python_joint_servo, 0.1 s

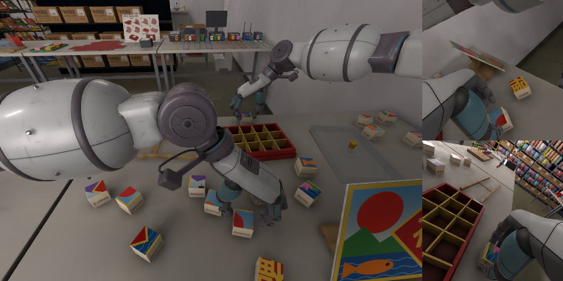R joints -34 124 60 77 138 -60 -69, 825 -379 44, 0 -1 -100, 28 96 -1, 42, tips 21 26 153, 30 89 155, 6 88 154. L joints 123 23 -84 126 101 -61 -19, 424 -162 71, 0 0 -100, 49 87 0, 52, tips 22 -22 153, 30 -94 155, 6 -95 154. Torso joints 252. Base. Camera 267 -28 430, 73 -25 -63, -33 -94 0
right.servo_j([-0.599, 2.165, 1.039, 1.351, 2.415, -1.053, -1.212])
right.gripper.move(0.042)
right.move_thumb(0.021, 0.026, 0.153)
right.move_index(0.030, 0.089, 0.155)
right.move_middle(0.006, 0.088, 0.154)
left.servo_j([2.147, 0.398, -1.462, 2.191, 1.758, -1.065, -0.338])
left.gripper.move(0.052)
left.move_thumb(0.022, -0.022, 0.153)
left.move_index(0.030, -0.094, 0.155)
left.move_middle(0.006, -0.095, 0.154)
torso.move(0.252)
base.move(0.000, 0.000, 0.000)

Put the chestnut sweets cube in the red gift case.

right.servo_j([-0.590, 2.164, 1.039, 1.352, 2.414, -1.060, -1.207])
right.gripper.move(0.025)
right.move_thumb(0.022, 0.037, 0.151)
right.move_index(0.030, 0.083, 0.154)
right.move_middle(0.006, 0.086, 0.153)
